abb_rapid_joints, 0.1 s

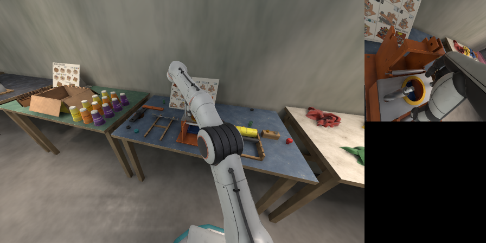R joints -33 40 44 -78 117 33, 694 256 181, -11 -11 -99, 70 -72 1, 66, tips 21 7 176, 22 127 178, 9 62 105, -14 57 94, -30 56 84. Torso joints 265. Base. Head 15 37. Camera 26 180 606, 77 21 -60, 26 -97 0
MoveAbsJ [-33.4,40.2,43.6,-77.8,117.3,33.0], vmax, fine, tool0;
g_MoveTo 66.2;
Set_thumb [21.2,6.8,176.3];
Set_index [21.8,126.6,178.1];
Set_middle [8.9,62.0,105.0];
Set_ring [-13.9,57.4,93.7];
Set_little [-30.4,55.6,84.3];
Set_torso [265.0];
Set_base [0.0,0.0,0.0];
Set_head [15.1,37.0];

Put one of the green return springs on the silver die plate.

MoveAbsJ [-33.4,40.4,43.0,-78.1,117.7,32.4], vmax, fine, tool0;
g_MoveTo 62.2;
Set_thumb [21.2,10.8,176.3];
Set_index [20.8,123.6,178.1];
Set_middle [9.0,62.1,104.7];
Set_ring [-14.0,57.4,93.3];
Set_little [-30.2,55.7,84.2];
Set_base [0.1,0.0,0.0];
